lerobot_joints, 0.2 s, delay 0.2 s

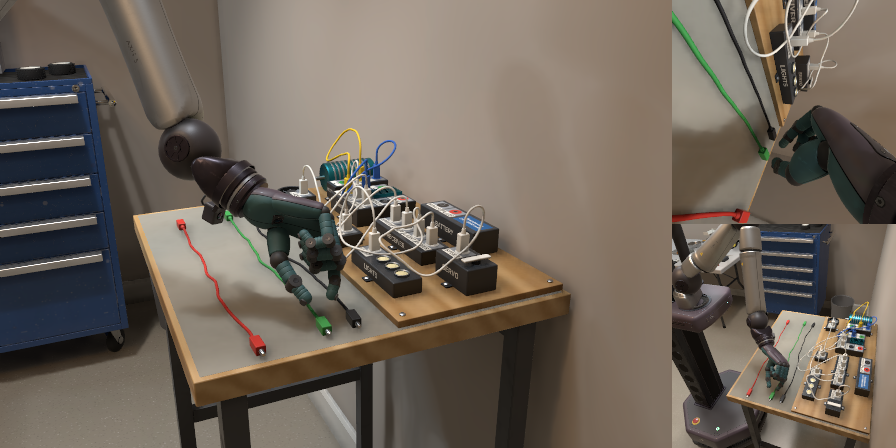R joints -19 53 -34 120 32 -30 -41, 503 -212 861, -3 -73 -68, 100 -4 0, 7, tips 15 31 124, 15 63 126, 6 43 75, -10 41 66, -21 39 60. Torso joints 692. Base. Camera 265 -842 1190, 36 87 -34, 92 -39 -2
{"j1.pos": -18.7, "j2.pos": 52.7, "j3.pos": -34.1, "j4.pos": 119.5, "j5.pos": 31.8, "j6.pos": -30.4, "j7.pos": -41.4, "grip.pos": 8, "thumb_x.pos": 15.1, "thumb_y.pos": 31.0, "thumb_z.pos": 124.0, "index_x.pos": 15.1, "index_y.pos": 63.3, "index_z.pos": 125.8, "middle_x.pos": 6.2, "middle_y.pos": 43.4, "middle_z.pos": 74.7, "ring_x.pos": -9.7, "ring_y.pos": 40.5, "ring_z.pos": 66.3, "little_x.pos": -20.8, "little_y.pos": 39.1, "little_z.pos": 59.6, "t1.pos": 691.9, "forward.pos": 0.0, "left.pos": 0.0, "turn_left.pos": 0.0}

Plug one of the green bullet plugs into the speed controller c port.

{"j1.pos": -16.7, "j2.pos": 55.4, "j3.pos": -32.9, "j4.pos": 118.3, "j5.pos": 30.7, "j6.pos": -32.1, "j7.pos": -40.2, "grip.pos": 7, "thumb_x.pos": 15.2, "thumb_y.pos": 30.8, "thumb_z.pos": 124.0, "index_x.pos": 14.9, "index_y.pos": 63.1, "index_z.pos": 125.8, "middle_x.pos": 6.1, "middle_y.pos": 43.4, "middle_z.pos": 74.8, "ring_x.pos": -9.7, "ring_y.pos": 40.6, "ring_z.pos": 66.7, "little_x.pos": -20.5, "little_y.pos": 39.1, "little_z.pos": 59.6, "t1.pos": 691.9, "forward.pos": -0.1, "left.pos": 0.0, "turn_left.pos": 0.0}
